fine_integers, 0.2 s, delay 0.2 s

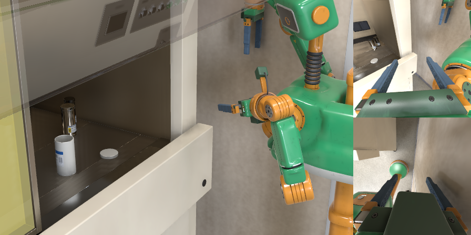R 345 -251 1190, 0 0 -100, 0 -100 0, 80. L 173 229 1177, 72 -62 -31, -63 -77 7, 80. Camera -420 1545 1734, 47 -79 -38, -86 -51 0
34478,-25079,118955,31386,-7,27,8000,17334,22923,117720,21245,-6979,15027,8000

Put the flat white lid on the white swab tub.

34507,-25087,118947,31397,-2,35,8000,24492,25151,116375,23749,-5335,13999,8000
